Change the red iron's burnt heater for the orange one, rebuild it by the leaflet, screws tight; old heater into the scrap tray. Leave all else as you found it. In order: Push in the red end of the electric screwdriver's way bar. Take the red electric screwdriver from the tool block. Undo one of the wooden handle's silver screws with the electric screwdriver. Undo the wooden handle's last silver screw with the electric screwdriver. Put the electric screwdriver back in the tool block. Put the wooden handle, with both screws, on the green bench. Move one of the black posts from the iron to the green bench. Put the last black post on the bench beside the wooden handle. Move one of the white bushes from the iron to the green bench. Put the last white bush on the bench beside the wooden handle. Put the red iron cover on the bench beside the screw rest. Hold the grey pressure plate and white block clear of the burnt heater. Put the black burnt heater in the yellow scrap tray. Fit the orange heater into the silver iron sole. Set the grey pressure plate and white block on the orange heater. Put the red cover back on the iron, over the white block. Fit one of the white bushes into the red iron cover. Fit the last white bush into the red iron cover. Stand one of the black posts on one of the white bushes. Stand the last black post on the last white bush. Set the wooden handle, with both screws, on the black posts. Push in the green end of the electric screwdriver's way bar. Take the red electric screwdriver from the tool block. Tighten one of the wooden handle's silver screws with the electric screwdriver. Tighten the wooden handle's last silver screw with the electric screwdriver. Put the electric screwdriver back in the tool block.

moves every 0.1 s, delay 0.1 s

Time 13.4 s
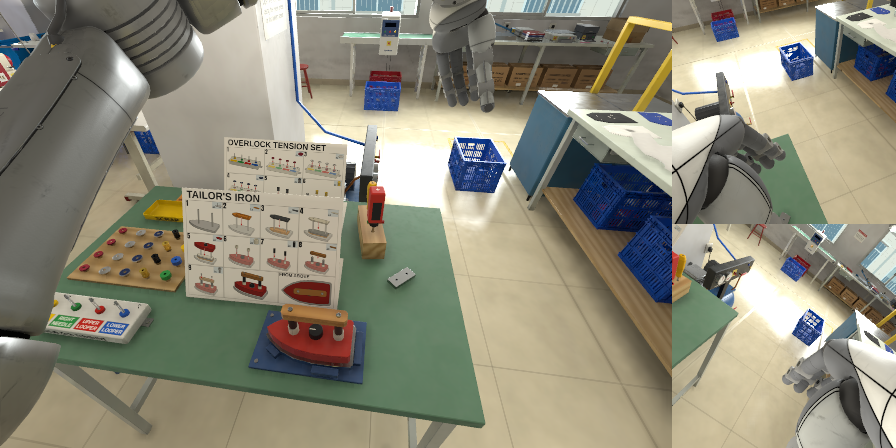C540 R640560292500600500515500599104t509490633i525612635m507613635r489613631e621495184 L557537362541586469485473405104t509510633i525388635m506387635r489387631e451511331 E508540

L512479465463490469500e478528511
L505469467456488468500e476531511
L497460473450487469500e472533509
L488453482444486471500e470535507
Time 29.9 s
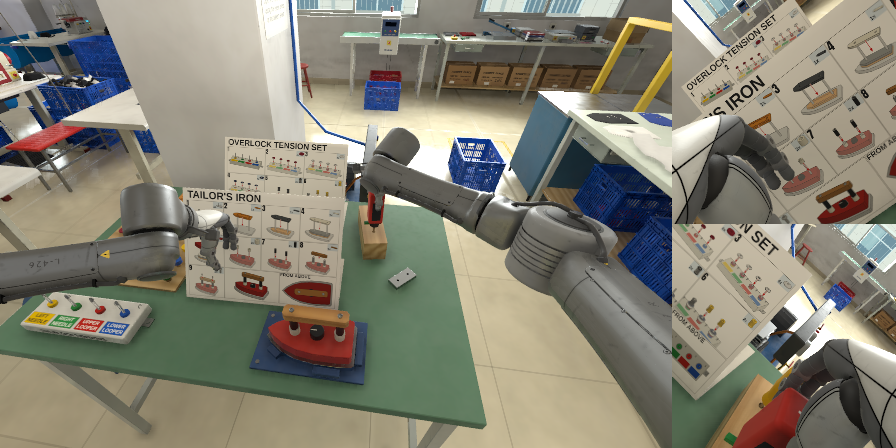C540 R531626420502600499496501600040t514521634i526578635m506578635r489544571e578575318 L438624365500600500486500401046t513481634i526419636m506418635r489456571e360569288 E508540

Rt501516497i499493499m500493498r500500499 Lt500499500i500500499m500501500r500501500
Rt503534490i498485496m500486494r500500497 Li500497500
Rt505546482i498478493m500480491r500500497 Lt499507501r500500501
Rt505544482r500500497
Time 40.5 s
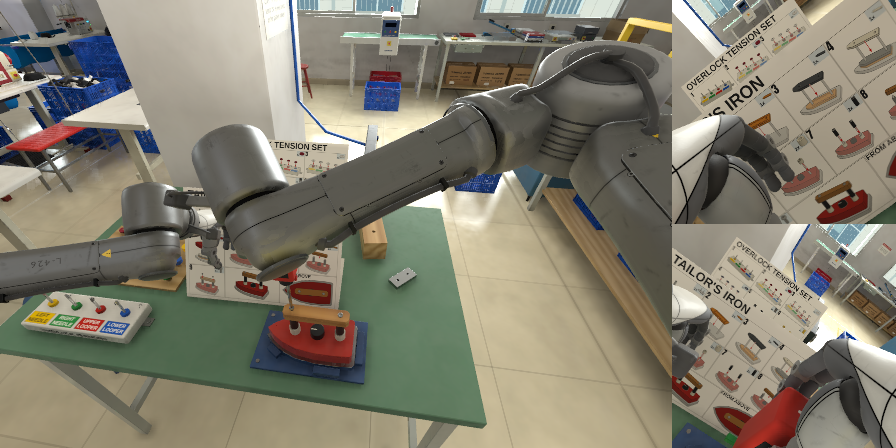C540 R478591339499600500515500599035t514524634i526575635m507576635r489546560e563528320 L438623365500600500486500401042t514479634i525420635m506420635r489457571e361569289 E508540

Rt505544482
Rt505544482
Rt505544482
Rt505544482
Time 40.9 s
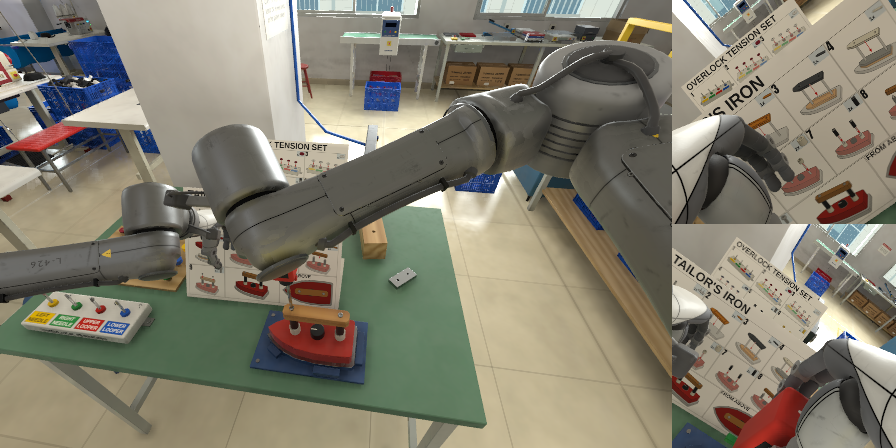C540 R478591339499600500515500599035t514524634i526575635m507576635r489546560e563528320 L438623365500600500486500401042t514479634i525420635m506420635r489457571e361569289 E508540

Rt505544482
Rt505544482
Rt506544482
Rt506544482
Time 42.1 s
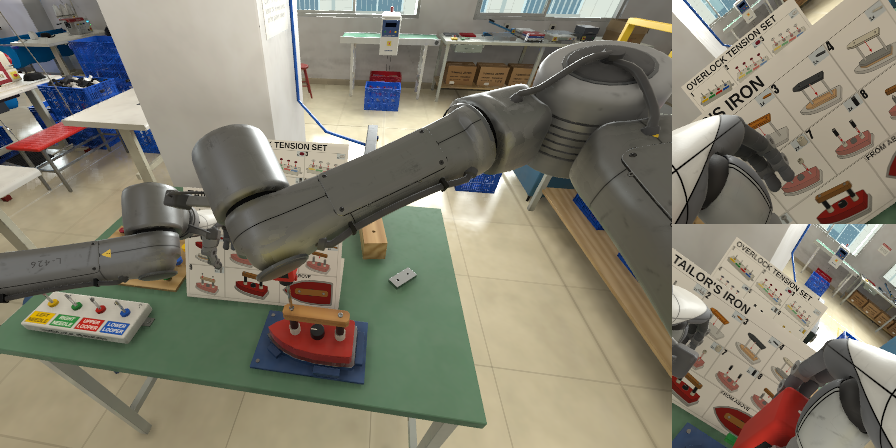C540 R478591339499600500515500599035t514524634i526575635m507576635r489546560e563528320 L438623365500600500486500401042t514479634i525420635m506420635r489457571e361569289 E508540

R501501498t506544482
R502492498t506544482
R504484498t506545481
R511482497t506545482
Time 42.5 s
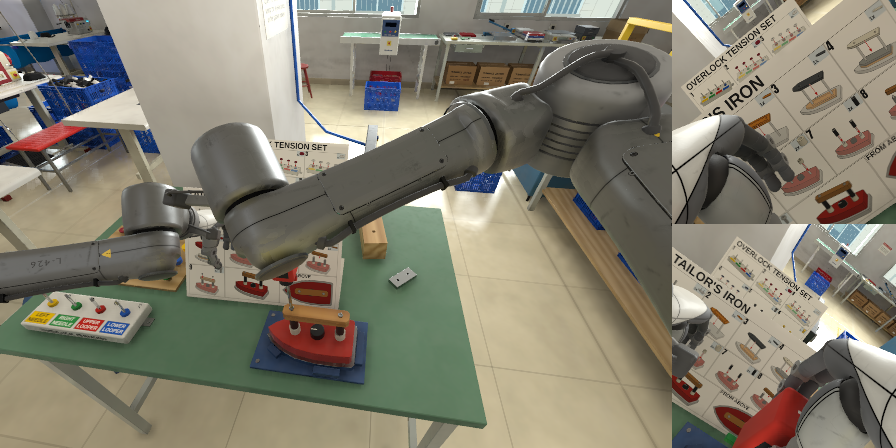C540 R478590338500600500515500599035t514524634i526575635m507576635r489546560e563527320 L438624365500600500486500401042t514479634i525420635m506420635r489457571e361569289 E508540

R520487495t506544482
R533494494t506544482
R541500494499500500500t506545482
R544504494t506545482e542504494
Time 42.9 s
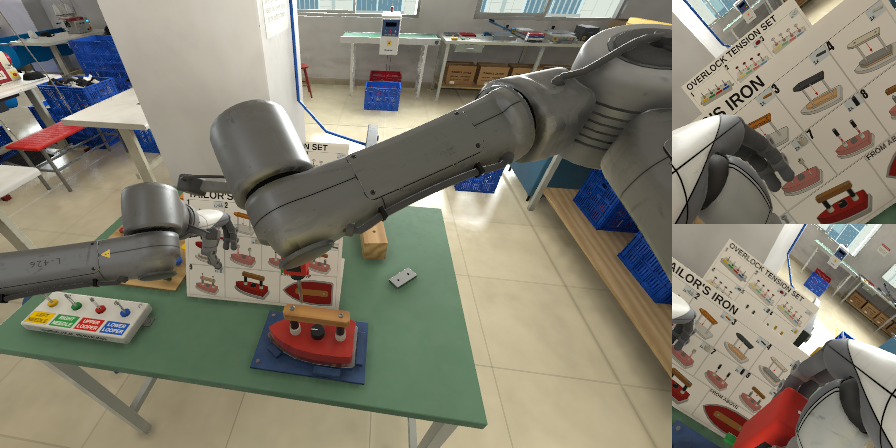C540 R486585337500600500514500599036t514524634i526575635m507576635r489546560e572525319 L438623365500600500486500401042t514479634i525420635m506420635r489457571e361569289 E508540

R539505494499500501500t506545482e538503492
R529506495t506545482
R518504496t506545482
R508501498t506545482
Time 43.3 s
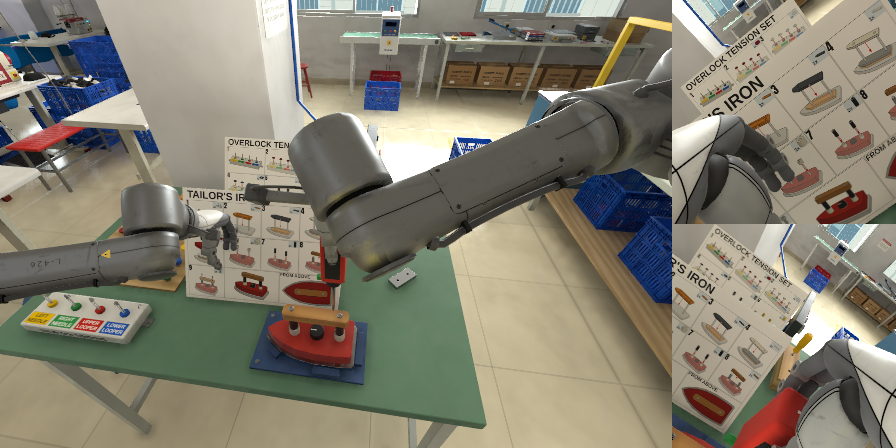C540 R502588335498600499514501599035t514524634i526575635m507576635r489546560e587527315 L438624365500600500486500401042t514479634i525420635m506420635r489457571e360569289 E508540

Rt506545482
Rt506545482
Rt506545482
R502499498t506545482
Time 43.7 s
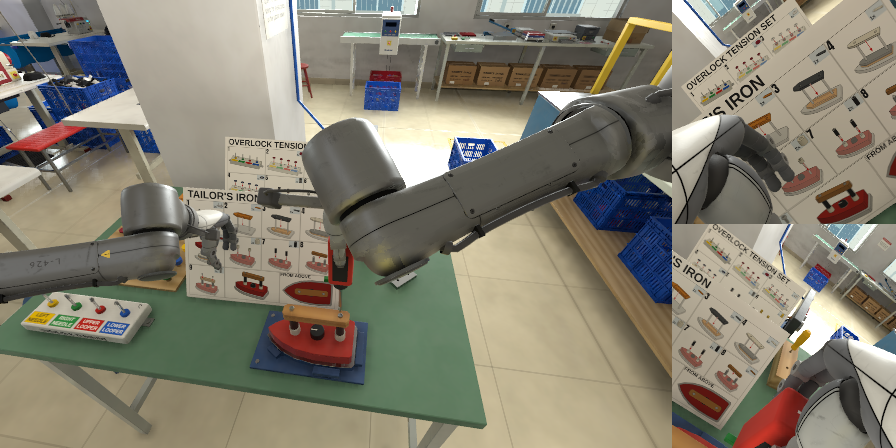C540 R504589335499600499514501599035t514524634i526575635m507576635r489546560e590527315 L438624365500600500486500401042t514479634i525420635m506420635r489457571e361569289 E508540

R502501498t506545482
R501504499t506545482
R500507499t506545482
R501508499t506545482
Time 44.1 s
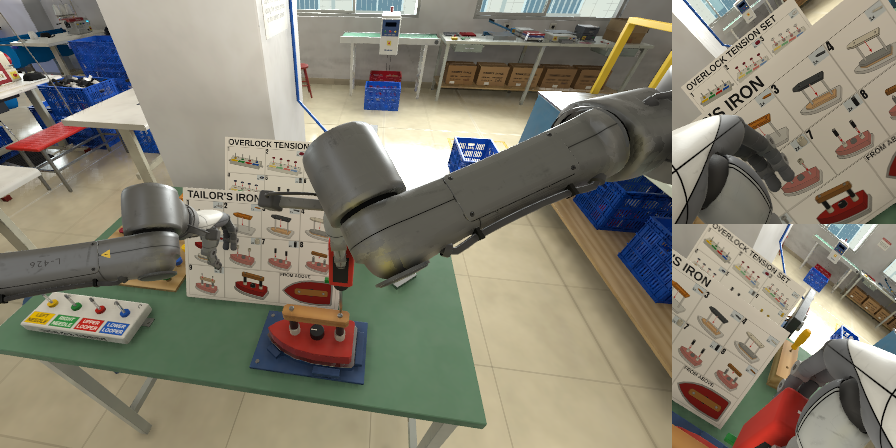C540 R504590335499600499514501599035t514524634i526575635m507576635r489546560e589529315 L438624365500600500486500401042t514479634i525420635m506420635r489457571e360569289 E508540

R501506499t506545482
R501505498t506545482
Rt506545482
Rt506545481
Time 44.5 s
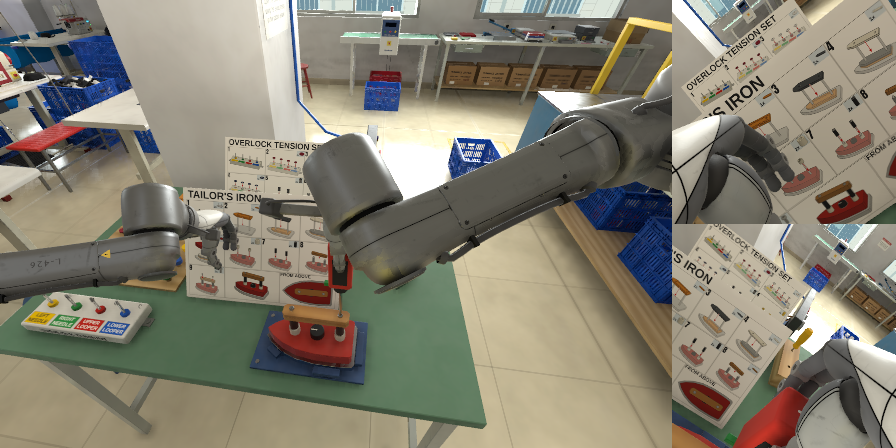C540 R504592335498600499514501599035t514524634i526575635m507576635r489546560e589530316 L438624365500600500486500401042t514479634i525420635m506420635r489457571e360569289 E508540

R502503499t507545481
Rt507545481
Rt507545481
Rt507545481
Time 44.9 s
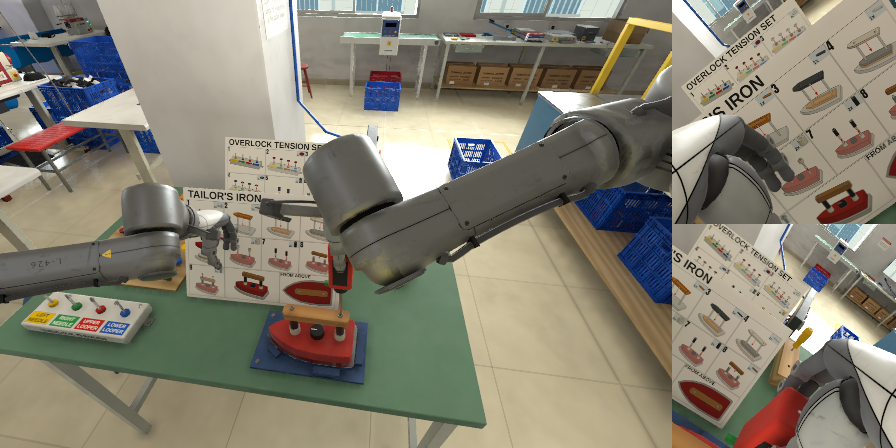C540 R504592335498600499514501599035t514524634i526575635m507576635r489546560e590530316 L438624365500600500486500401042t514479634i525420635m506420635r489457571e361569289 E508540

Rt507545481
Rt507545481
Rt507545481
Rt507545481
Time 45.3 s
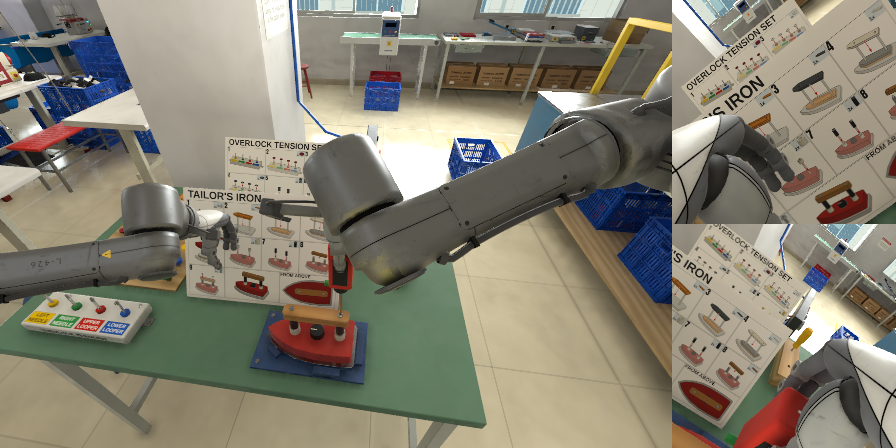C540 R504592335498600499514501599035t514524634i526575635m507576635r489546560e590530316 L438624365500600500486500401042t514479634i525420635m506420635r489457571e360569289 E508540

Rt507545481
Rt507545481
Rt507545481
Rt507545481
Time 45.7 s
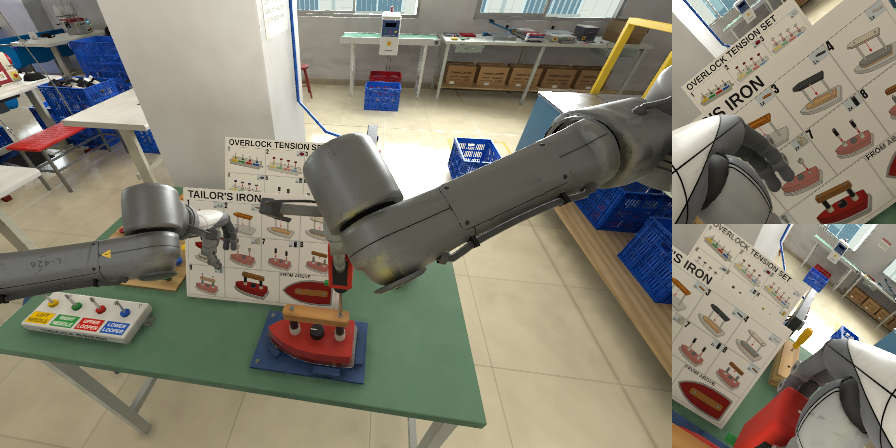C540 R504592335498600499514501599035t514524634i526575635m507576635r489546560e590530316 L438624365500600500486500401042t514479634i525420635m506420635r489457571e360569289 E508540

Rt507545481
Rt507545481
R502504499t507545481
Rt507545481
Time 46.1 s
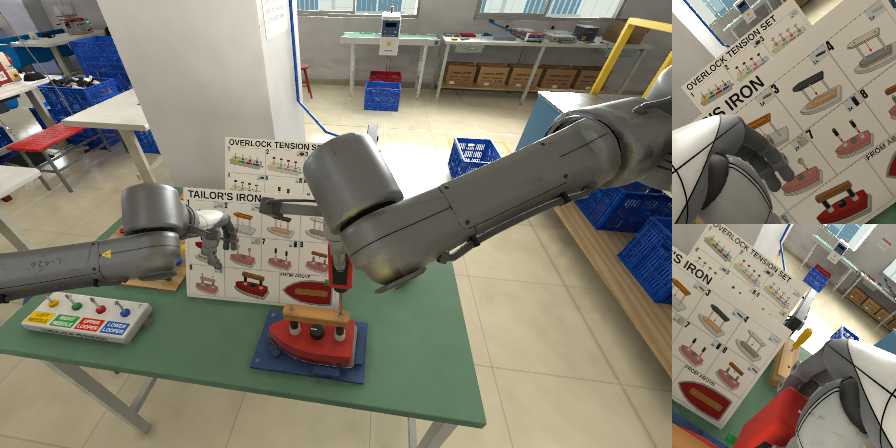C540 R504592336498600499514501599035t514524634i526575635m507576635r489546560e590530316 L438624365500600500486500401042t514479634i525420635m506420635r489457571e360569289 E508540

R501504498t507545481
R501504498t507544481
Rt507544481
R502504498t507544482
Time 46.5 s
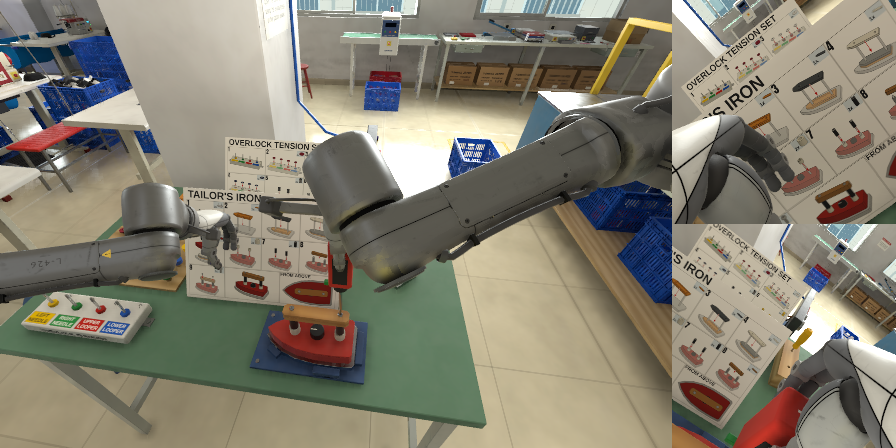C540 R504592336498600499514501599035t514524634i526576635m507576635r489546560e590530316 L438624365500600500486500401042t514479634i525420635m506420635r489457571e361569289 E508540

Rt507544482
R502504498t507544482
Rt507544482
Rt507544482
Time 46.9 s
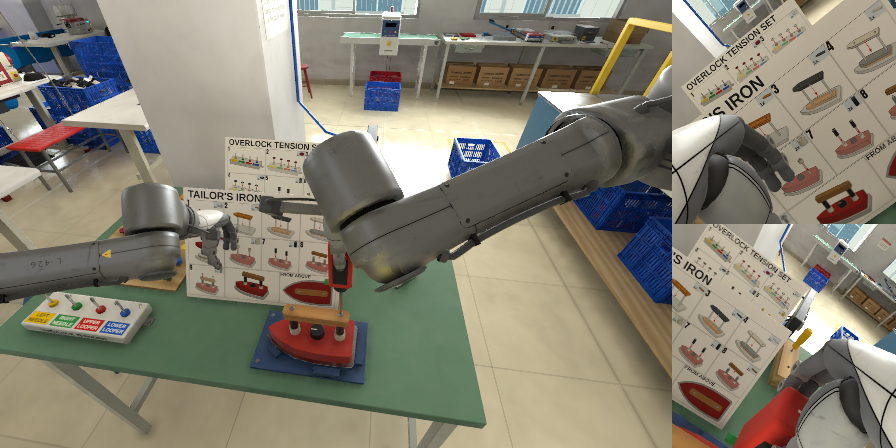C540 R504591335498600499514501599035t514524634i526576635m507576635r489546560e590530316 L438624365500600500486500401042t514479634i525420635m506420635r489457571e360569289 E508540

R502504499t507544482
Rt507544482
Rt507544482
R501504498t507544482
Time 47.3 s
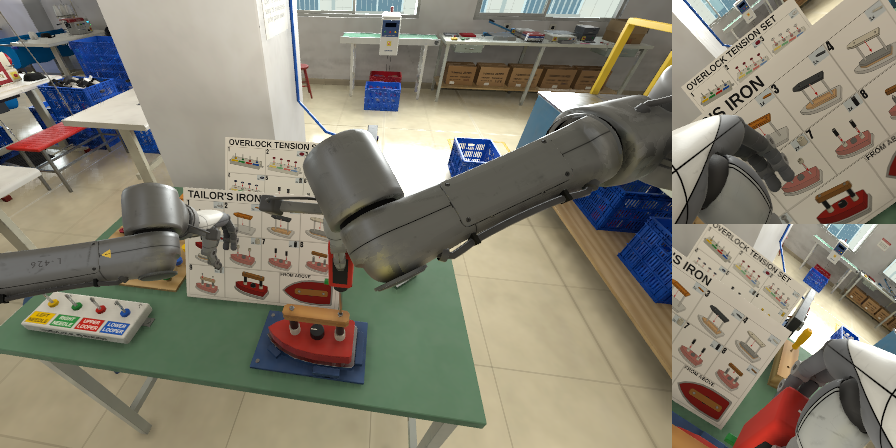C540 R504591336498600499514501599035t514524634i526576635m507576635r489546560e590530316 L438624365500600500486500401042t514479634i525420635m506420635r489457571e361569289 E508540

Rt507544482
Rt507544482
R502504498t507544482
Rt507544482
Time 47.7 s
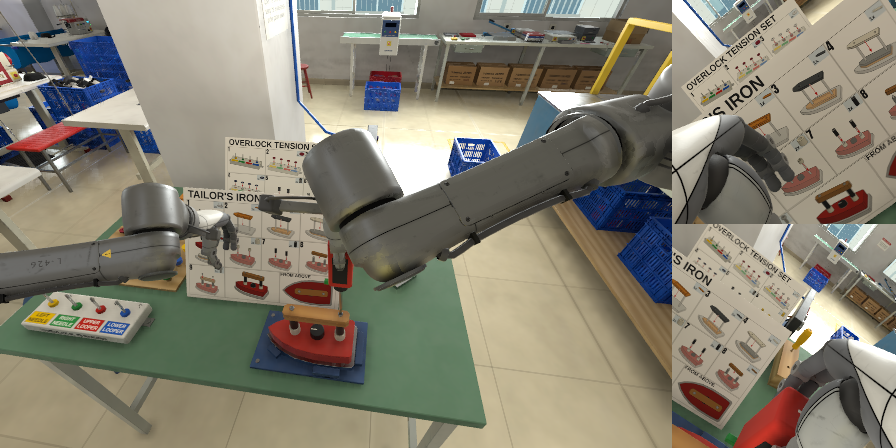C540 R504591336498600499514501599035t514524634i526576635m507576635r489546560e590529316 L438624365500600500486500401042t514479634i525420635m506420635r489457571e360569289 E508540

Rt507544482
Rt507544482
Rt507544482
Rt507544482
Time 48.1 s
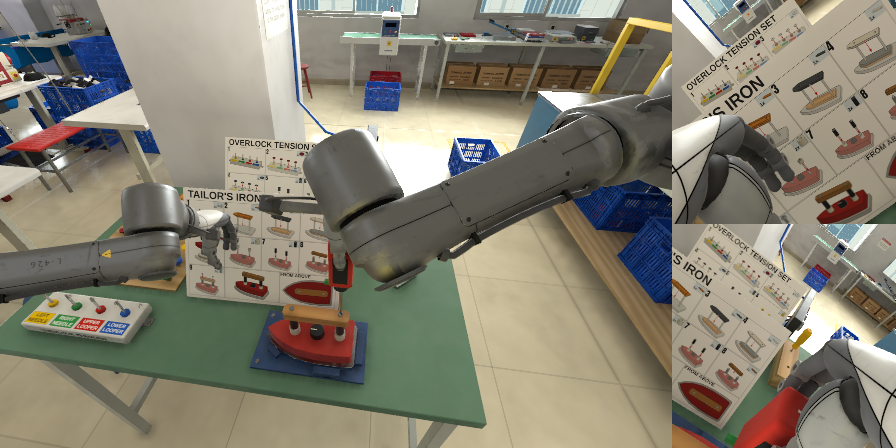C540 R504591335498600499514501599035t514524634i526576635m507576635r489546560e590529316 L438624365500600500486500401042t514479634i525420635m506420635r489457571e360569289 E508540

Rt507544482
Rt507544482
Rt507544482
R502500499t507544482
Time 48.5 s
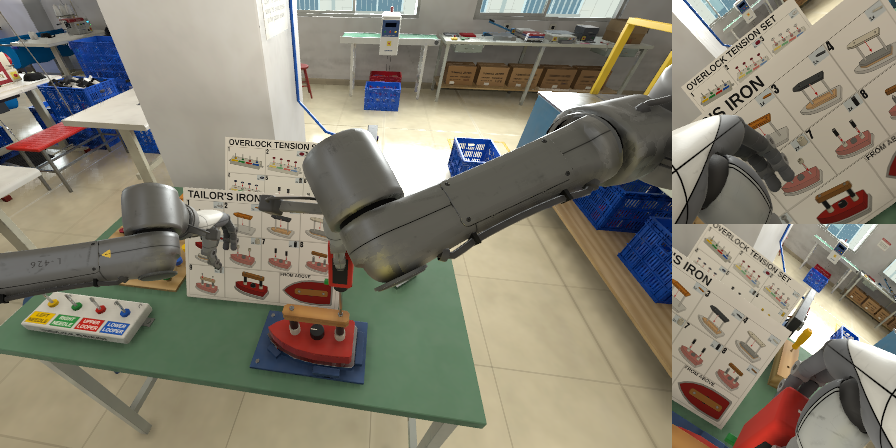C540 R504591335498600499514501599035t514524634i526576635m507576635r489546560e590529316 L438624365500600500486500401042t514479634i525420635m506420635r489457571e360569289 E508540

R502491499t507544482
R502484501t507544482
R504483504t508544482
R507488511500499500500t508544482
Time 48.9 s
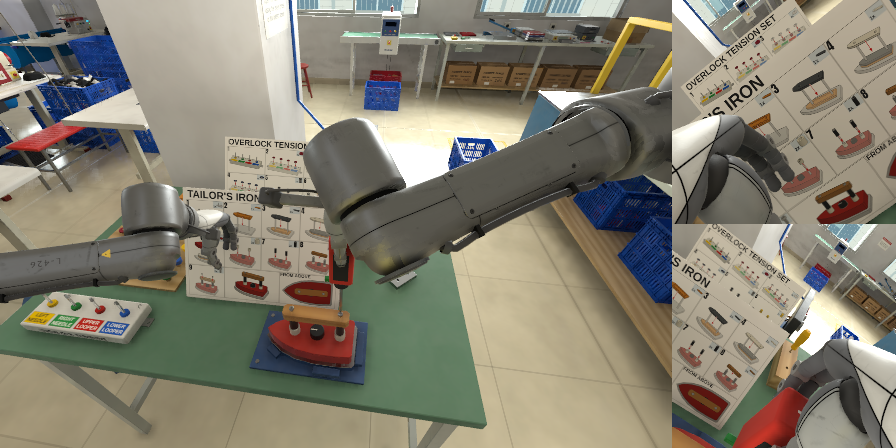C540 R504588335499600499514502599035t514524634i526576635m507576635r489546560e590527314 L438624365500600500486500401042t514479634i525420635m506420635r489457571e360569288 E508540

R512496522t508544482
R516503532501498500500t508544482
R520507541501497500500t508544482
R523507545500497500500t508544482e519512495
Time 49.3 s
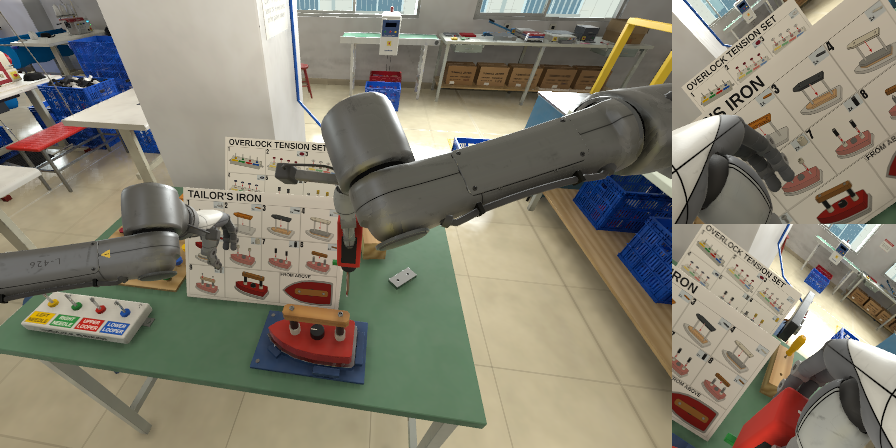C540 R509587347499600499512502599035t514524634i526576635m507576635r489546560e597530313 L438624365500600500486500401042t514479634i525420635m506420635r489457571e360569289 E508540

R523507545501497501500e516510495
R521507545501497501500e512511497
R519507546501498500500e504513501
R518508548501498500500e500514503
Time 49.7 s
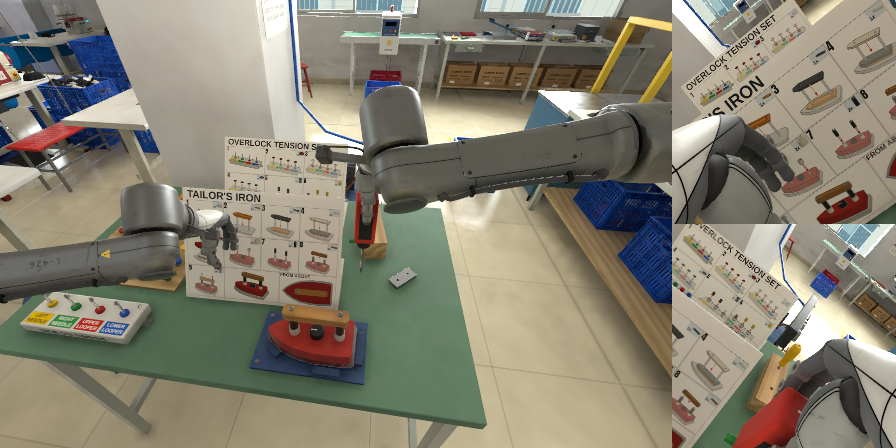C540 R517590365499600498508502600035t514524634i526576635m507576635r489546560e601533311 L438623365500600500486500401042t514479634i525420635m506420635r489457571e360569288 E508540

R516510548502497501500e497514504
R514511548502497501500e492515506
R513511548502497500500e487515508
R512511548502497500500e482515510
